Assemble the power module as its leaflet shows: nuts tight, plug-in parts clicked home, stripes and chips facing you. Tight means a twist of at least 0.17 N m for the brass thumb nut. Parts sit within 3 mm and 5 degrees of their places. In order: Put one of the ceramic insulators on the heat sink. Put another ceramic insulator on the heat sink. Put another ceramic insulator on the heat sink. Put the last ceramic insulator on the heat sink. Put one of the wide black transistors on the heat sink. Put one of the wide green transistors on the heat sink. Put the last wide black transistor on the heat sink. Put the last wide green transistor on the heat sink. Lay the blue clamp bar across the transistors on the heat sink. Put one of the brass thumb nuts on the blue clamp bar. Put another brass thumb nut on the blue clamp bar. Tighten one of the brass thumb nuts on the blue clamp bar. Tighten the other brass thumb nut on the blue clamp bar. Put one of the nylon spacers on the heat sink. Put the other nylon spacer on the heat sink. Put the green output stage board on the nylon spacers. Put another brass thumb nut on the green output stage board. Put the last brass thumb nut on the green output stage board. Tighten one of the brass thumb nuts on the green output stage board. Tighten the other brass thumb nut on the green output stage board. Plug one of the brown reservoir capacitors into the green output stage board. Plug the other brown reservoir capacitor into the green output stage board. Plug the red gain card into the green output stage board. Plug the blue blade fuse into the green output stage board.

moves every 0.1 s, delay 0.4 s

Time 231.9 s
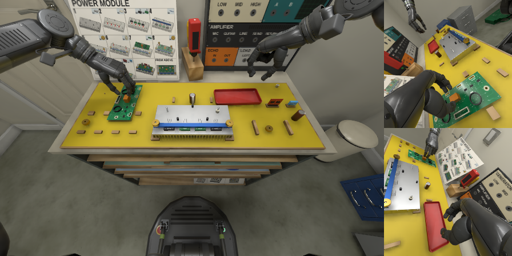C558 R556565346499600498421500562023t515528624i524566625m507566625r490540566l479539559e622526269 L434586348500600496400500501029t515475624i523431625m506431625r490460566l478461560e388533280 E500545

R545504526501527499500e495496505
R541516524501525498500
R534526520501521498500
R523539513500515499500
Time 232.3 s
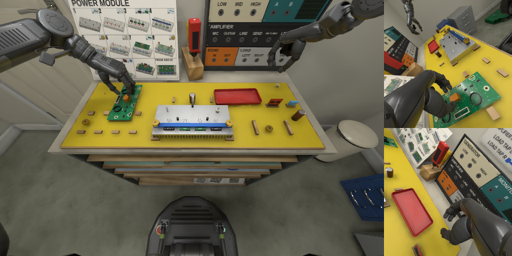C558 R579565359499600499457500590023t515528624i524566625m507566625r490540566l479539559e623524267 L434586348500600496400500501029t515475624i523431625m506431625r490460566l478461560e388533280 E500545

R513544507501509499500
R505539502e500512505
R501527500e499507504
R499513499500500500500
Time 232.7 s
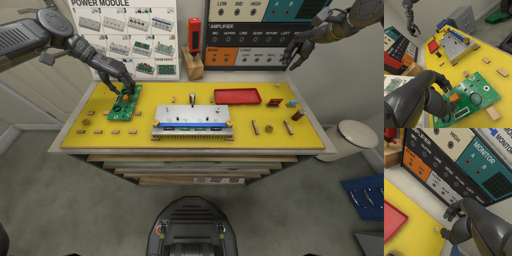C558 R596571369500600500492500600023t515528624i524566625m507566625r490540566l479539559e621524269 L434586348500600496400500501029t515475624i523431625m506431625r490460566l478461560e388533280 E500545

hold
hold
hold
hold
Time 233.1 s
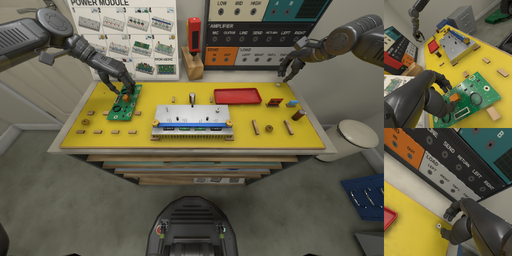C558 R600587371501600501500499600023t515528624i524566625m507566625r490540566l479539559e621529271 L434586348500600496400500501029t515475624i523431625m506431625r490460566l478461560e388533280 E500545

hold
R499499499
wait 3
R499504499
R499510498
R499513498
R500512499
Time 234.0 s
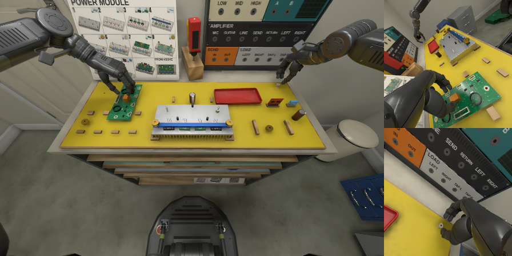C558 R599588371501600500500500600023t515528624i524566625m507566625r490540566l479539559e621529271 L434586348500600496400500501029t515475624i523431625m506431625r490460566l478461560e388533280 E500545

R500509499
R500505499
hold
hold
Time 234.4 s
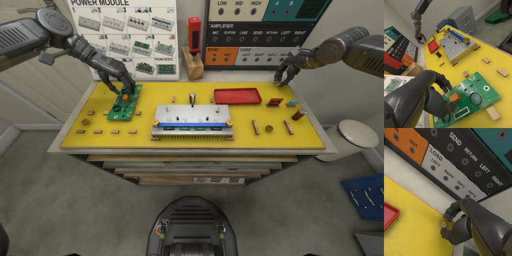C558 R599593371501600500500500600023t515528624i524566625m507566625r490540566l479539559e621531272 L434586348500600496400500501029t515475624i523431625m506431625r490460566l478461560e388533280 E500545

hold
Rt500504500i500497500m500495500
hold
Rt500504500i500496500m500495500
Rt500503500i500496500m500495500
Rt500503500m500495500
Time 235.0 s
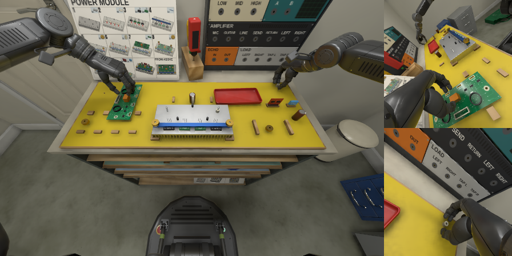C558 R599595371501600500500500600023t515528624i524566625m507566625r490540566l479539559e622532272 L434586348500600496400500501029t515475624i523431625m506431625r490460566l478461560e388533280 E500545

Rt500503500i500496500m500495500
Rt500503500i500496500m500495500
Rt499503500i500496500m500495500
Rt499499500i500496500m500499499
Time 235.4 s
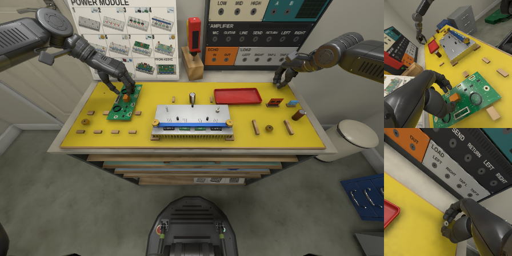C558 R599595371501600500500500600014t515532624i524562625m507560625r490540566l479539559e622532272 L434586348500600496400500501029t515475624i523431625m506431625r490460566l478461560e388533280 E500545

Ri500496500m500500499
Ri500495500
Rt500503500i499500500m500499500
Rt501508498i499499499m499497499r500500499l500500499
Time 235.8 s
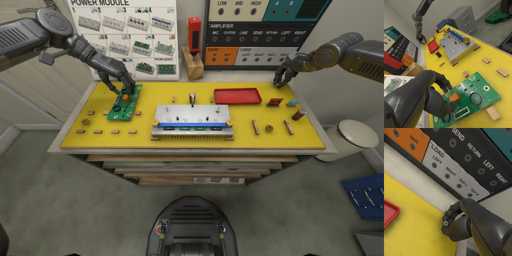C558 R599595371501600500500500600007t516535624i524557625m507555626r490540566l479539559e622532272 L434586348500600496400500501029t515475624i523431625m506431625r490460566l478461560e388533280 E500545

Rt501509498m499496499r500500497l500500497
R500497499i499497498
R500493499t501507498i499496498m500496498r500500497
R500487499i499495499r500500497l501501498
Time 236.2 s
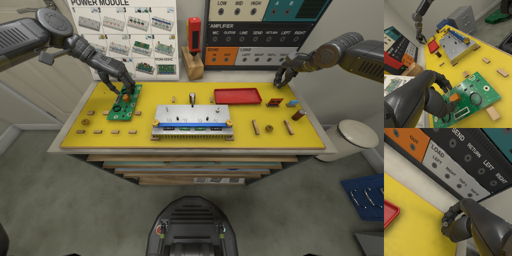C558 R599595371501600500500500600007t515533625i524554626m507555625r490540566l479539559e622532272 L434586348500600496400500501029t515475624i523431625m506431625r490460566l478461560e388533280 E500545

R499481499m500496498r500500497l501501498
R496470498500499500500t500507498r500500497l501501498e499490499
R491457496500497500500r500500497l500500498e497485497
R481454492500493500500e497483497 Le502497501
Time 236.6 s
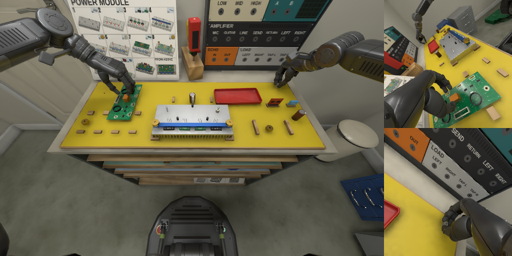C558 R599594371501600500500500600004t515536624i523556625m506554625r490540563l479539557e622532272 L434586348500600496400500501029t515475624i523431625m506431625r490460566l478461560e388533280 E500545

R467462487500488500500t500508498r500501498l500500498e497487498
R455472484500483500500l500501498e497490499
R450487481500481500500e497494501
R447495480500480500500r499501499e496497504
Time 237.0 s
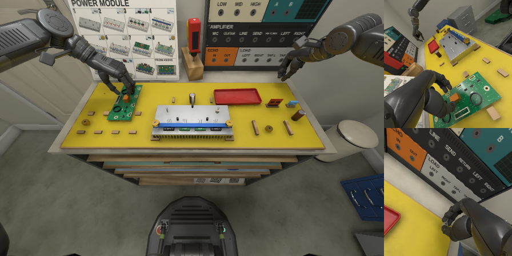C558 R598582370501600501498499600004t515535624i523555626m506554625r490540560l479540554e621528270 L434586348500600496400500501029t515475624i523431625m506431625r490460566l478461560e388533280 E500545

R446498479499480500500t500509497i499496498m500496498e494498507
R446499479499480501500e493498508
R446499479500480501500t500508497r500501499e491499511
R447500480500480500500e489499513
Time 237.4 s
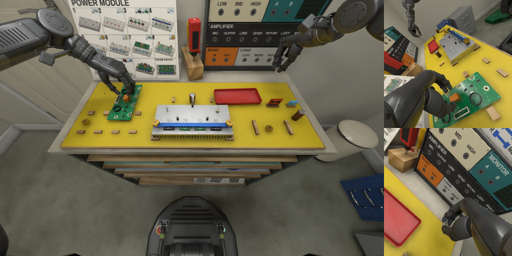C558 R581571365501600501477499597004t515535624i523555626m506554625r491541558l479541552e621523269 L434586348500600496400500501029t515475624i523431625m506431625r490460566l478461560e389532280 E500545

R447499480500480500500e486497515
R447498480500480501500e484497516
R447499479500480501500e482499518
R447500480500480500500e480501520
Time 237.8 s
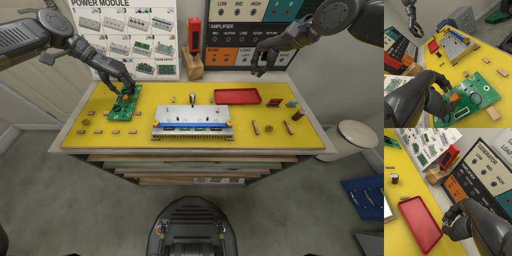C558 R558571356501600501450500586004t515536624i523555625m506554625r490542557l478541552e618522272 L434586348500600496400500501029t515475624i523431625m506431625r490460566l478461560e389532280 E500545

R447498480500480500500e476499521
R447499479499480501500e473500522
R447499479499480501500e471501522
R448498480500480501500e469503522
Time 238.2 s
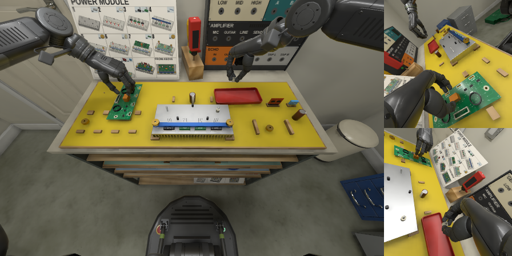C558 R536571347501600501426500568004t515535624i523555625m506554625r490542556l478541551e612520279 L434586348500600496400500501029t515475624i523431625m506431625r490460566l478461560e389532280 E500545

R447499479500480501500e465504522
R447501480500480500500
R448502480500480500500
R453508481500482501500
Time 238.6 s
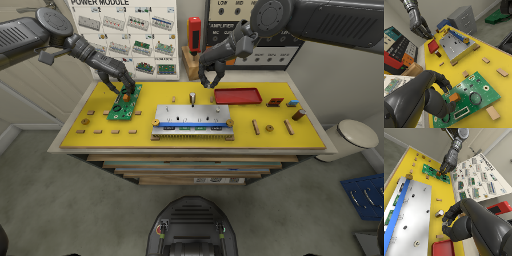C558 R513571339500600500410500544004t515535624i523555625m506554625r490542556l478541551e601520287 L434586348500600496400500501029t515475624i523431625m506431625r490460566l478461560e389532280 E500545

R461515484500486501500e467511514
R475519489500490501500
R490516495
R499511499
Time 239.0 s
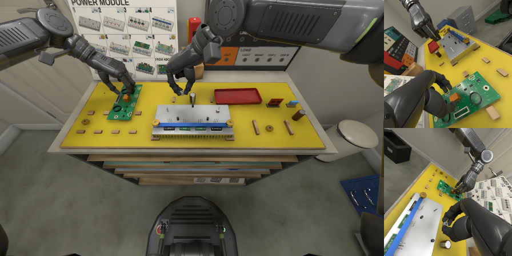C558 R490571331501600500401501515004t515535624i523555625m506554625r490542556l478541551e585522297 L434586348500600496400500501029t515475624i523431625m506431625r490460566l478461560e389532280 E500545

R502504499
hold
hold
hold
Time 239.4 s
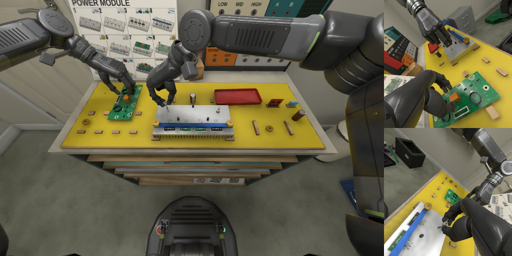C558 R479579327500600500400500500004t515535624i523555625m506554625r490542556l478541551e576527301 L434586348500600496400500501029t515475624i523431625m506431625r490460566l478461560e389532280 E500545

hold
hold
R502499500
hold
Rt500507498
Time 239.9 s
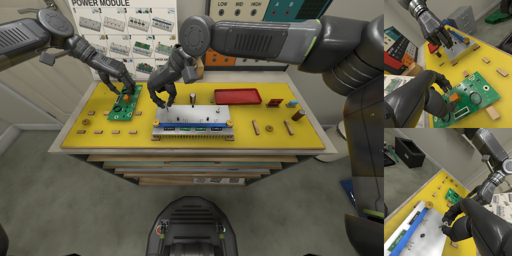C558 R479580327500600500400500500004t515535624i523555625m506554625r490542556l478541551e576528301 L434586348500600496400500501029t515475624i523431625m506431625r490460566l478461560e389532280 E500545

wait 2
R502499498501500501500
R502499498502500503500
R502500499
R501501499501500501500
R501502499
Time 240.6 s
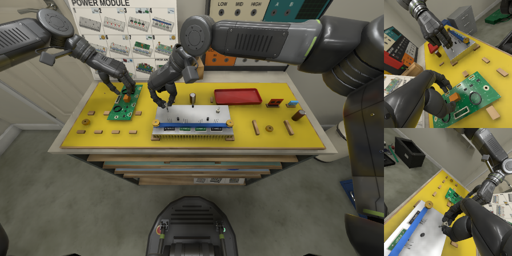C558 R479580327500600500400500500004t515535624i523555625m506554625r490542556l478541551e576528301 L434586348500600496400500501029t515475624i523431625m506431625r490460566l478461560e389532280 E500545

R501502499
R501501499
R501501499
hold
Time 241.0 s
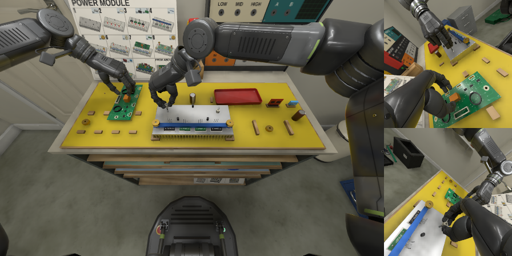C558 R479580327497600502400497500004t515535624i523555625m506554625r490542556l478541551e578529301 L434586348500600496400500501029t515475624i523431625m506431625r490460566l478461560e389532280 E500545

hold
hold
R501503499 L501504499
R501508499 L501510499
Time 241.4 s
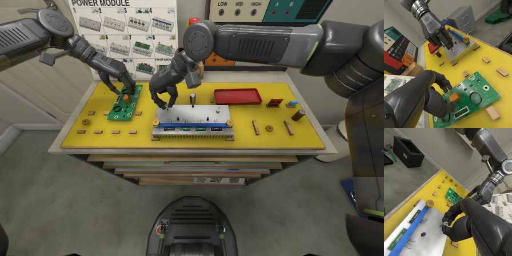C558 R479581327497600502400497500004t515535624i523555625m506554625r490542556l478541551e578529301 L434586348500600496400500501029t515475624i523431625m506431625r490460566l478461560e389532280 E500545

R501511499 L501513499
R501511499 L501512499
R501508499 L501509498
R501505499 L501505498
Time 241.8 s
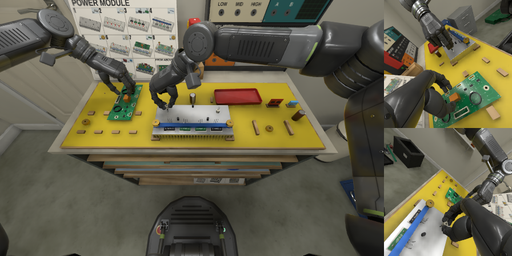C558 R479582327497600502400497500004t515535624i523555625m506554625r490542556l478541551e578529301 L434587348500600496400500501029t515475624i523431625m506431625r490460566l478461560e389532280 E500545

R501502499 L501501499
hold
hold
hold
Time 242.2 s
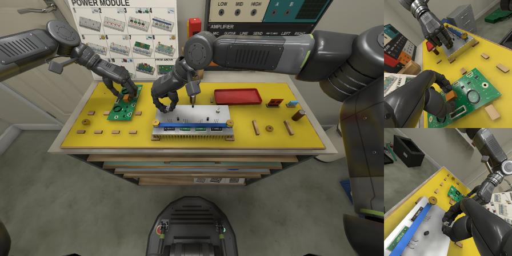C558 R479587327497600502400497500004t515535624i523555625m506554625r490542556l478541551e578532302 L434592348500600496400500501029t515475624i523431625m506431625r490460566l478461560e389535281 E500545

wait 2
Rt501509498m500495498
Rt501510497i499495498
Rm499494497r500501499
hold
Rt501510497l500501499
Rt501508498i499496499m500496498 L501498499t500498501i500501501m500503500
Rt500503500i500499500m500499500l500500501 Lt500496501i500503501m500505500
Rt500499500i500501500m500501500l500499501 Lt500496500i500504500m500505500
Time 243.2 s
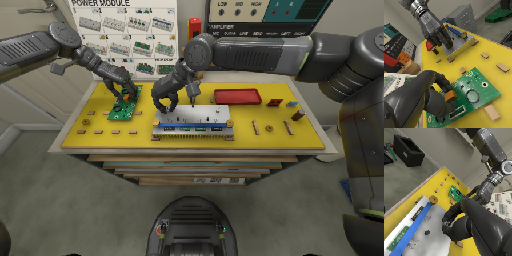C558 R479588327497600502400497500004t515536624i523555625m506554625r490543556l478541551e578532302 L434593348500600496400500501029t515475624i523431625m506431625r490460566l478461560e389535281 E500545

Rt500499500i500501500m500501500 Lt500494500i500506500m500505500
Rt500498500i500502500m500502500 Lt500494500i500506500m500505500
Rt500497500i500502500m500502500 Li500505500m500505500
Rt500493500i500507500m500508500r500499502l501500501 Lt500499500i500506500m500501500
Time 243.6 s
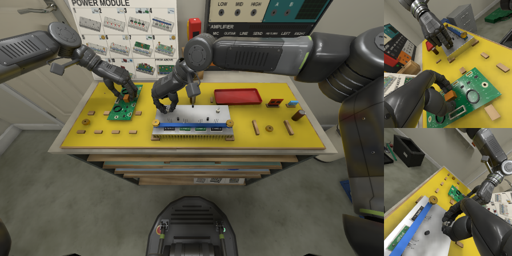C558 R479588327497600502400497500004t515535624i523555625m506554625r490543556l478542551e578532302 L434593348500600496400500501026t515474625i523432626m506433625r490460566l478461560e389535281 E500545

Rt500490500i500508500m500511500r500498503l501498503 L501499499t500494498i500503499m500503499
Rt501490500m500508500r500498507l501498503 Lt501485495i499506498m500506497r500499498l501500498
R501499499t501491500r500500505l501498503 Lt502477492i498509496m500510495r500500497
Rr500499503l500500505 Lt502477492i498510496r500500497l501500497
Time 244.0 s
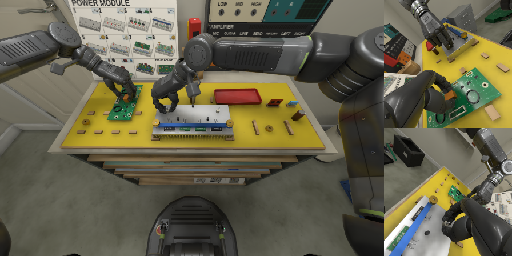C558 R479588327497600502400497500008t514534624i524558625m506557625r490543556l478541552e578532302 L434593348500600496400500501016t515469625i524438626m506439626r490460566l478461560e389535281 E500545

Rr500500502l500500504 Li498511496m499511495r500500497
Rt500498501r500500502 Lr500500497l501500497
R501498499t500500501r500500502l501500501 Lr500500497
R501497499r500500502 Lr500500497l500500498
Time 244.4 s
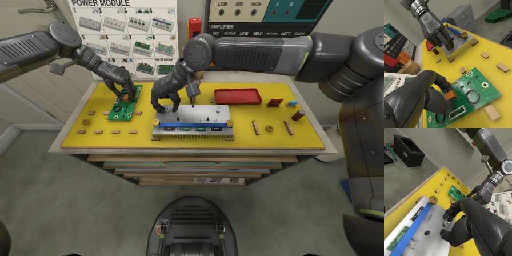C558 R479588327497600502400497500026t515524624i524565625m506566625r490541562l479539555e578532302 L434593348500600496400500501013t515467624i523439626m507439625r490460564l479461558e389535281 E500545

R501493499t500501500l500500501 Lr500499497l500500498
R501486499t500504500r500499501e498492499
R504474498500499500500t500505500e501487497 Lr500499498l500499498
R509465497500498500500e505486495 L501498499
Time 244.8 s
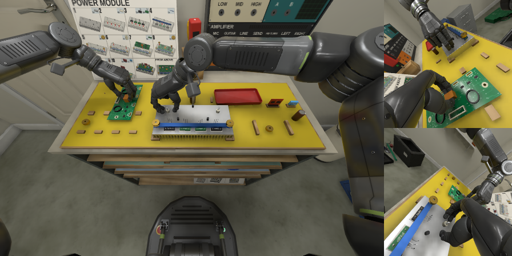C558 R479588327497600502400497500028t515523624i524565625m506566625r490541564l479539559e578532302 L434593348500600496400500501013t515467625i523440625m506439625r490460560l479461555e389535281 E500545

R522462496500495500500 L501494499
R536466494500492500500 L501490499r499499499l500499499
R547479492500489499500 L502486499
R552489491500487499500e535507487 L502479499
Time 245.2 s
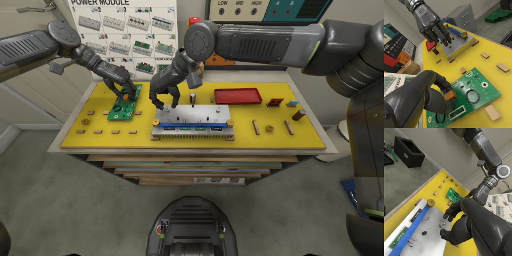C558 R480580326497600502400497499024t515527625i524565625m506566625r490540566l478539560e578529301 L434593348500600496400500501013t515467625i523440625m506439625r491459557l479460552e389535280 E500545

R554496491500486499500e534509486 L505467498500502499500m500510496r500498499l500499499
R555498490500486499500e534511484 L510456495500506499500e508482502
R555500490499487499500e532512483 L522455491501514500500e515481508
R555500490499487499500e529511483 L533464486501522500500e522486513
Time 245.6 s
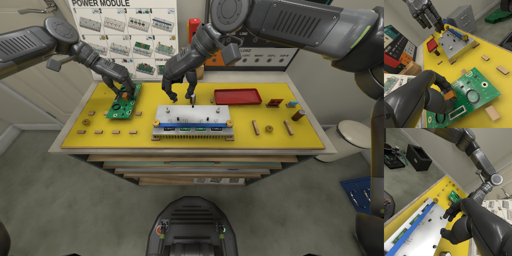C558 R496569324498600502401498487023t515528625i524565625m506566625r490540566l478539560e588527297 L434589348500600496400500501013t515467625i523440625m506440625r490458556l478459551e389534281 E500545

R555500491499486499500e526509482 L543477483501528499500e525490519
R555501491499486499500 L548488481501531499500e529494521
R555500491500487499500 L551495480500533499500e534497523
R555500490500487498500 L551498479500534499500e537499523
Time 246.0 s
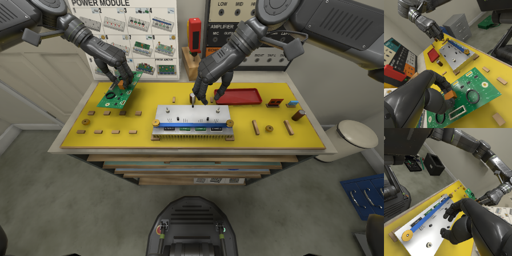C558 R518568321498600502405499468023t515528625i524565625m506566625r490540566l478539560e603531290 L440573346500600497401501515013t515467625i523440625m506439625r490457556l478458551e391528281 E500545

R554500490499486498500 L551498479501534499500e540499522
R553502491499486499500 L551499479501534499500e544499521
R551510491499487499500 L550499480501533500500e548499519
R547520492499489498500 L549500480501532500500e549500516
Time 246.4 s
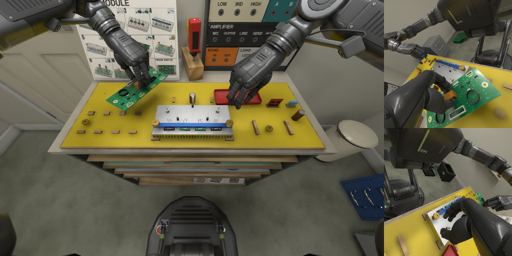C558 R541568317498600502413499451023t515528625i524565625m506566625r490540566l478539560e614535281 L460569338500600497418502557013t515467625i523440625m506439625r490457556l478458551e402524289 E500545

R536532494500491498500 L550501479501533499500e553501514
R522541495500494499500 L547507480501532500500e553505511
R510536497 L538514484501526500500e545508508
R502526499 L526521488500518500500e531511505
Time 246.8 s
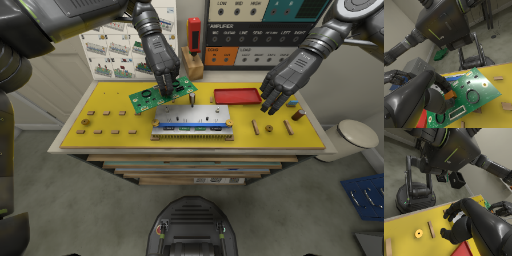C558 R562571314499600501424500435023t515528625i524565625m506566625r490540566l478539560e622538273 L482568330500600499455501589013t515467625i523440625m506439625r490457556l478458551e420524297 E500545

R498512499 L512519494500509499500e516509503
R498504499 L502514498
L498506499
hold
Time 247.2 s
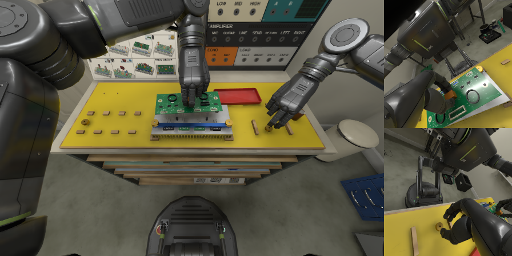C558 R571586312499600501429500430023t515528625i524565625m506566625r490540566l478539560e625543268 L499573323500600500495500600013t515467625i523440625m506439625r490457556l478458551e440525302 E500545

hold
hold
L499499499
hold
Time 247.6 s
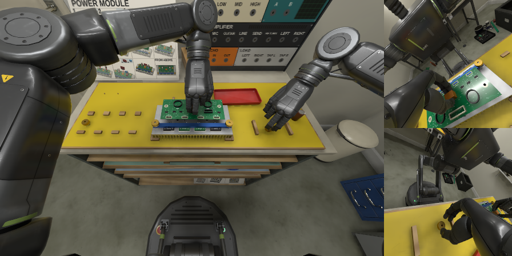C558 R571589313500600501429500430023t515528625i524565625m506566625r490540566l478539560e626545268 L502579322500600500500500600013t515467625i523440625m506439625r490457556l478458551e443528303 E500545

R498498499 L498499499
R497498499 L497499499
hold
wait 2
R499499499
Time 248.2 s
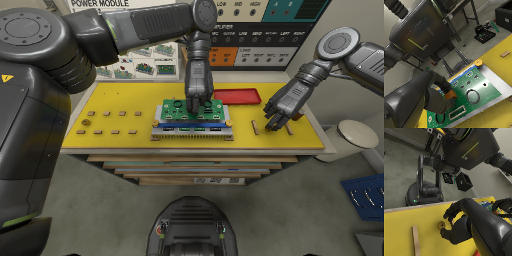C558 R571589313500600501429500430023t515528625i524565625m506566625r490540566l478539560e626545268 L502579322500600500500500600013t515467625i523440625m506439625r490457556l478458551e443528303 E500545

L499498499501501499500
L499500499
L499502499
L499503499
L499502499
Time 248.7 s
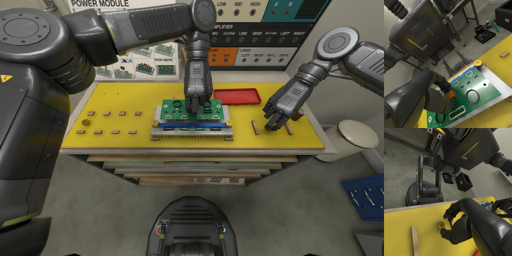C558 R570588313500600501429500430023t515528625i524565625m506566625r490540566l478539560e626545268 L501579322500600500500500600013t515467625i523440625m506439625r490457556l478458551e443528303 E500545

L499501499
L499501499
hold
hold
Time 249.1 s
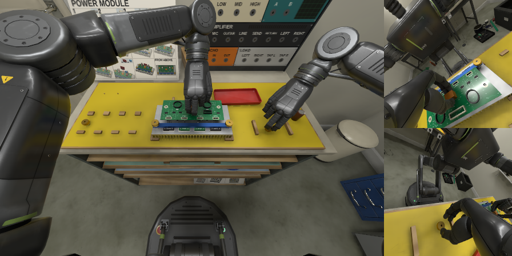C558 R570588313500600501429500430023t515528625i524565625m506566625r490540566l478539560e626545268 L501580322501600501501499600013t515467625i523440625m506439625r490457556l478458551e442529303 E500545

hold
R499504498t500495500i500506500m501505500 L499503498
R498510498 L499507498
R498514499 L499507499
R499513500 L499503500
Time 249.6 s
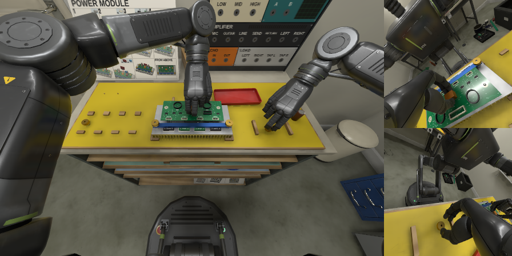C558 R570588313500600501429500430023t515528625i524565625m506566625r490540566l478539560e626545268 L501581322501600501501499600013t515467625i523440625m506439625r490457556l478458551e442529303 E500545

R499509499t500499500 L499501499
R499505499
hold
hold
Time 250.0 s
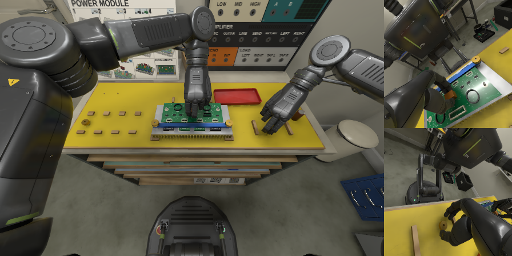C558 R570592312500600501429500430032t515523625i524571625m507571625r490540566l478539560e626546268 L501583322501600501501499600013t515467625i523440625m506439625r490457556l478458551e442530304 E500545

hold
Rt500506500i500495500m500495500 Lt501488497i500505499m500506498
Lt500501500i500501500m500501500
Ri500495500m500495500 Li500499500m500499500
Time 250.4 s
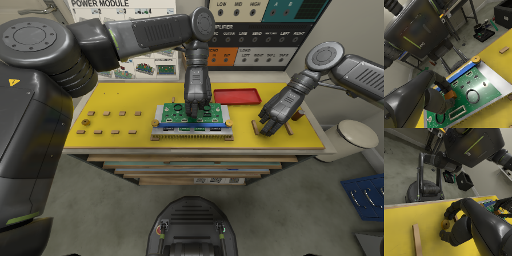C558 R570596313500600501429500430033t515523625i524571625m507571625r490540566l478539560e626547268 L501584322501600501501499600013t515467625i523440625m506439625r490457556l478458551e442531304 E500545

Rt500505500i500495500m500495500 Lt500501500i499498500m500498500
Rt500505500i500495500m500495500 Lt500501500i500497500m500497500
Rt500505500i500495500m500495500 Lt500502500i500497500m500497500
Rt500503499i500498499m499499499 Lt500506500i500495500m500495500r500502504l500502503
Rt500509497i499496498m499497498r500500498l501500498 Lt500505500i500496500
